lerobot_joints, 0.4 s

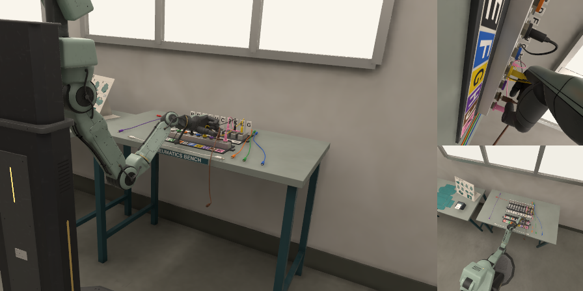R joints 13 24 106 -37 -56 -50, 712 -309 934, 16 -95 -25, 99 14 8, 7, tips 22 38 129, 24 75 130, 8 52 90, -13 49 79. Torso joints 459. Base. Camera -845 -834 1400, 90 31 -31, 34 -94 7
{"j1.pos": 13.4, "j2.pos": 23.7, "j3.pos": 105.5, "j4.pos": -36.6, "j5.pos": -55.6, "j6.pos": -49.6, "grip.pos": 6, "thumb_x.pos": 22.3, "thumb_y.pos": 37.7, "thumb_z.pos": 128.6, "index_x.pos": 23.6, "index_y.pos": 75.3, "index_z.pos": 130.3, "middle_x.pos": 8.0, "middle_y.pos": 52.4, "middle_z.pos": 89.7, "ring_x.pos": -13.3, "ring_y.pos": 48.6, "ring_z.pos": 79.5, "t1.pos": 459.1, "forward.pos": 0.0, "left.pos": 0.0, "turn_left.pos": 0.0}

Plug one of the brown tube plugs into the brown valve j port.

{"j1.pos": 14.3, "j2.pos": 25.5, "j3.pos": 106.6, "j4.pos": -34.7, "j5.pos": -59.0, "j6.pos": -42.6, "grip.pos": 6, "thumb_x.pos": 22.3, "thumb_y.pos": 37.3, "thumb_z.pos": 128.8, "index_x.pos": 23.4, "index_y.pos": 75.2, "index_z.pos": 130.2, "middle_x.pos": 8.0, "middle_y.pos": 52.4, "middle_z.pos": 89.5, "ring_x.pos": -13.3, "ring_y.pos": 48.6, "ring_z.pos": 79.6, "t1.pos": 459.1, "forward.pos": 0.1, "left.pos": 0.0, "turn_left.pos": 0.0}
